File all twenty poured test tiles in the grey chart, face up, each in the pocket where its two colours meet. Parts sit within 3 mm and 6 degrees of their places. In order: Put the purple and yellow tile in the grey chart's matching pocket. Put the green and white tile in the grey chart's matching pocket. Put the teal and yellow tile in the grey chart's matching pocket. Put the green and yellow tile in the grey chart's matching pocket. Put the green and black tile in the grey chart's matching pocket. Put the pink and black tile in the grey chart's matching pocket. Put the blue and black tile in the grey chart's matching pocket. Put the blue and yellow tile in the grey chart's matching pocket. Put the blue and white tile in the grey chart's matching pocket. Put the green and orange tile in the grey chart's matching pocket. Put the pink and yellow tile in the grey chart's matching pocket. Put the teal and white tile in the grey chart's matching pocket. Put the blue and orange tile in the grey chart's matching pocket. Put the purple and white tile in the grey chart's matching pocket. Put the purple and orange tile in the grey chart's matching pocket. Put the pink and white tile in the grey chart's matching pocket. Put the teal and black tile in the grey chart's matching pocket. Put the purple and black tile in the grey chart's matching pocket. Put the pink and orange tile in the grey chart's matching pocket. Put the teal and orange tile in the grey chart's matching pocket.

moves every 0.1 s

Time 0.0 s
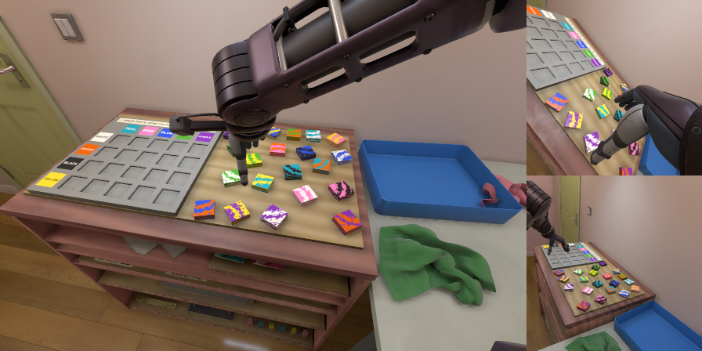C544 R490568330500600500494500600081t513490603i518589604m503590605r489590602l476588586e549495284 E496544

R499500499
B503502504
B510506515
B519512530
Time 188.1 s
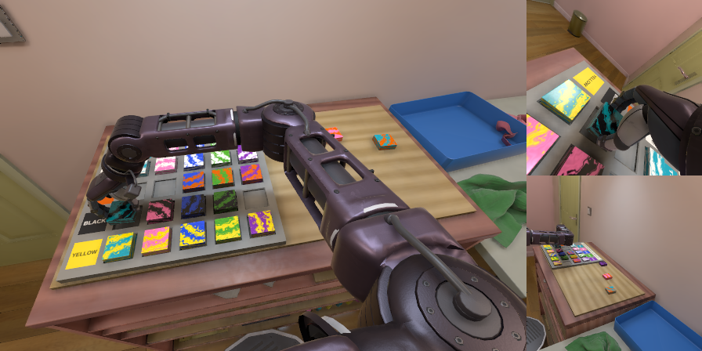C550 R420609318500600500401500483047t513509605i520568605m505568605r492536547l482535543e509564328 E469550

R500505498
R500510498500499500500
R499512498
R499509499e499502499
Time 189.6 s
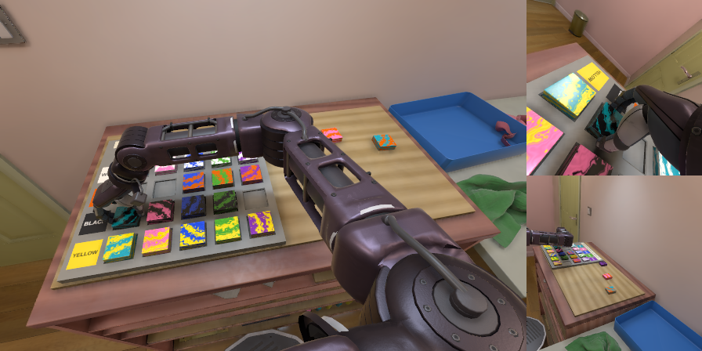C550 R420615318500600500402500482052t514506605i520570605m505570605r492536547l482535543e509567327 E469550

R499490499t499494500i500509500m500509500r500498505l501498503
R501482500500501500500t499498500i500505500r500500504l500499505
R511478509500506500500t499501500i499500500m500501500r500500503l500499503
R522478520500512500500i500498500m500498500
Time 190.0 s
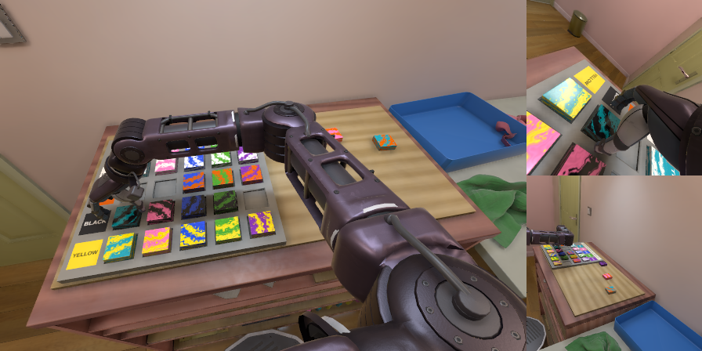C550 R422610319500600500401500484065t513501605i520578605m505578605r492535552l482533547e510564328 E469550

R532482531500518500500r500500502l500500501
R537488535500520500500i500499500r500500502l500500501
R539492537500521500500e541490506
R540494537500522500500r500500502l500500501
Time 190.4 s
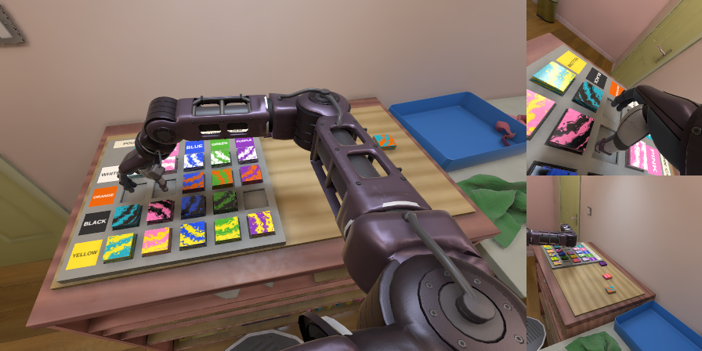C550 R435604332500600500400500510062t512502605i520576605m505576605r492534554l482533549e525560331 E469549

R540496538500522499500l501500501
R540496538500522499500l501500501
R539498538501522500500r500499501
R539498537501522500500
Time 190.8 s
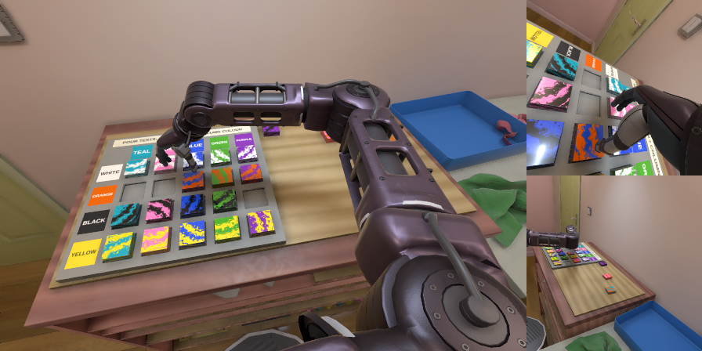C550 R450602347500600500408500538062t512502605i520576605m505576605r492534555l482533550e539558331 E469550

R539499537500522500500
R539499538500521499500e526496495
R540500538500522499500e523495495
R540500538501522499500
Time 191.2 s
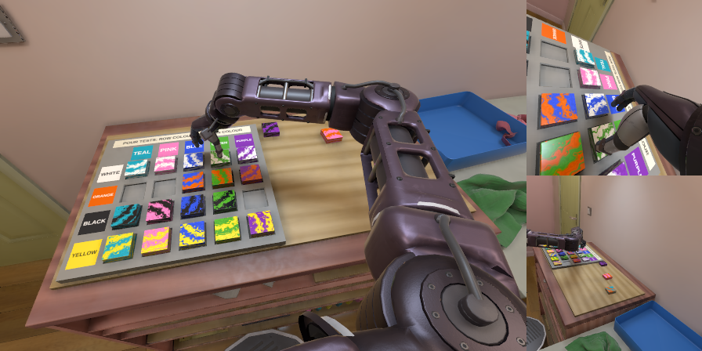C550 R466603362500600500422500563062t512502605i520576605m505576605r492534556l482533550e549557329 E469549

R540502538500522500500
R539502538500521500500
R540503538500522500500
R539503537501522500500
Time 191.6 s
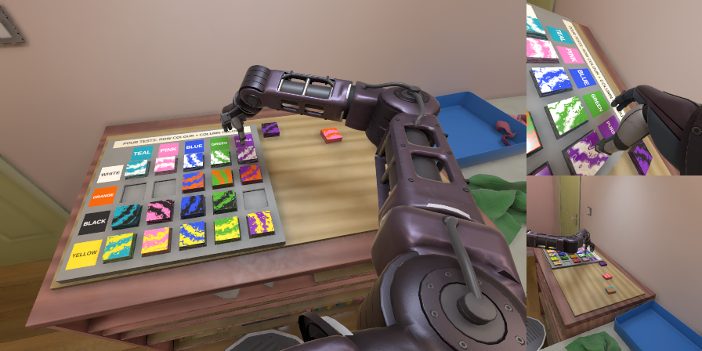C550 R481604377500600499444500583062t512502605i520576605m505576605r492534556l482533550e555558327 E469550

R539504538501522499500
R539505538501522499500e503499499
R535506534501520499500e500499500
R530507529501517500500e498500501
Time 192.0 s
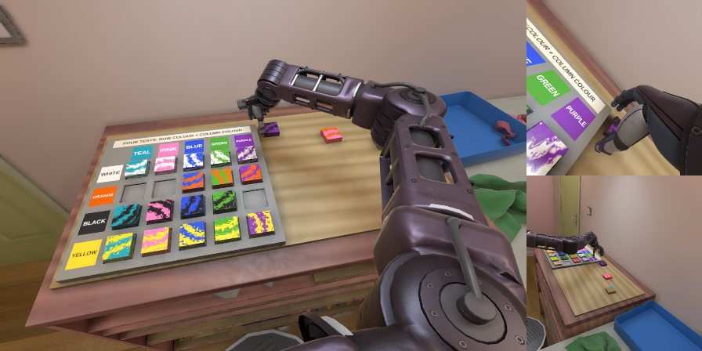C550 R496606391500600500470500595062t512502605i520576605m505576605r492534556l482533550e556558327 E469550

R524508522500513500500
R518509517500510500500
R512508511501507500500
R506507505501504500500
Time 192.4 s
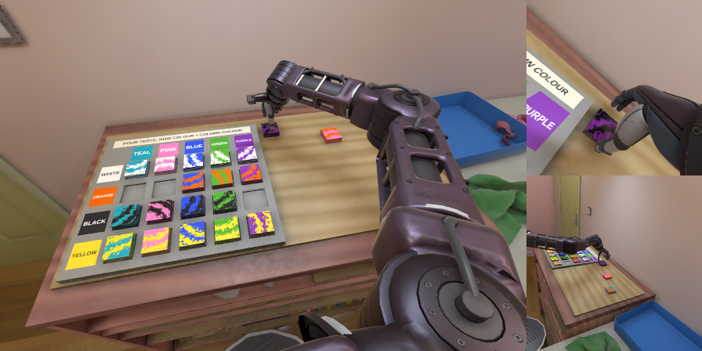C550 R504610399500600500484500599062t512502605i520576605m505576605r492534556l482533550e555559327 E469550

R502504501
hold
hold
hold
R500506499
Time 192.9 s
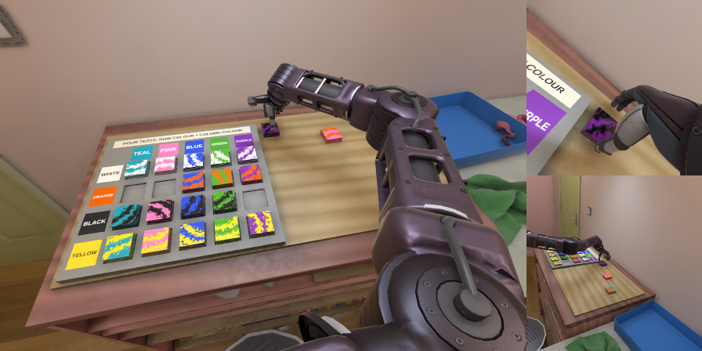C550 R505611399500600500485500599062t512502605i520576605m505576605r492534556l482533550e555560327 E469550

R501513499
R501516499
R500513499
hold
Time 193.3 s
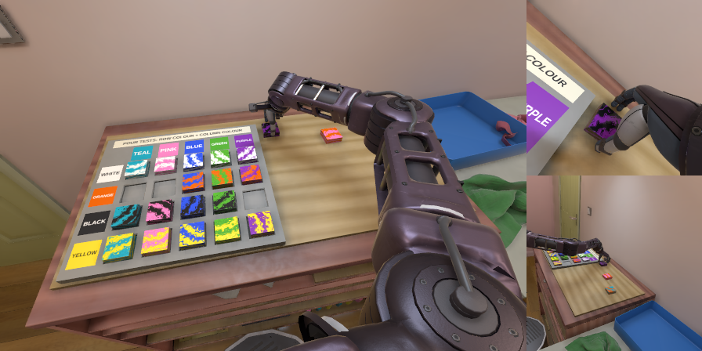C550 R505616400500600500485500599062t512502605i520576605m505576605r492534556l482533550e554562327 E469550

R499502498
hold
hold
hold
R500500499t500510500i500488500m500488500
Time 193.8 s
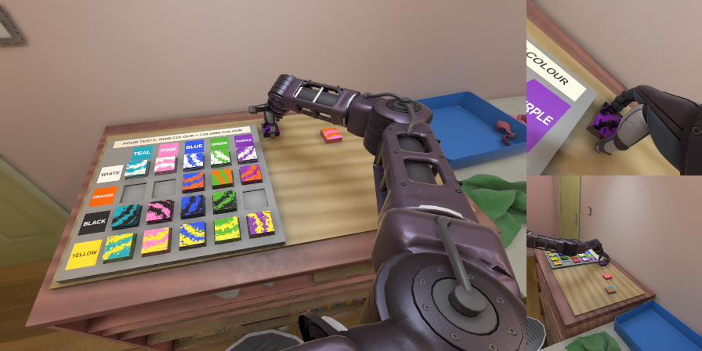C550 R505617399500600500485500599061t512502605i520576605m505576605r492534556l482533550e554562327 E469550

R500501499
Rt500510500i500489500m500488500
R499500499t500501500i500499500m500500499
Rt501508499i499497499m500498499r500500498l500500499
Rt501516498i499494499m500494498l500500498
R499496498t501518498i499492499m500492499r500500497
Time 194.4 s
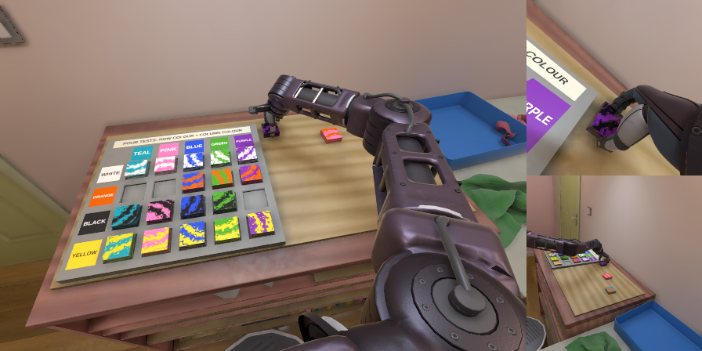C550 R505617400500600500485500599048t512508604i520568605m505568605r492534554l482533549e554563327 E469550

R499492499t501519498i499489499m500490499l501500498
R500484499r500500498l501500498
R500478497500499500500r500500498
R499474489500494500500t501520497r500500498l500500498
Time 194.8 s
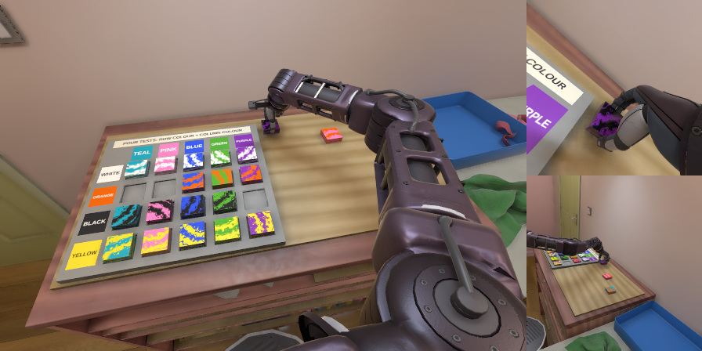C550 R505613399500600500485500599047t512508605i520567605m505567605r492533552l483533546e555561327 E469550

R497476481500488499500
R496480473500483500500r500500498l500500498
R495486469500480500500
R494490466500478500500
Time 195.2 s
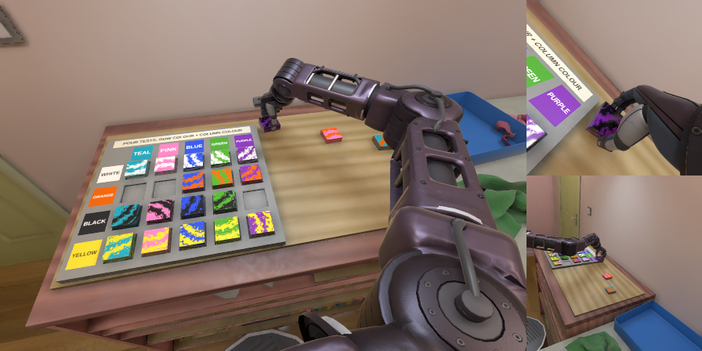C550 R504605391500600500466500594047t512508605i520567605m505567605r492533550l482533544e563558324 E469550

R494493466500478500500t501519498r500501498l500501499
R494494466500478500500
R495495466499478500500
R494496466499478500500
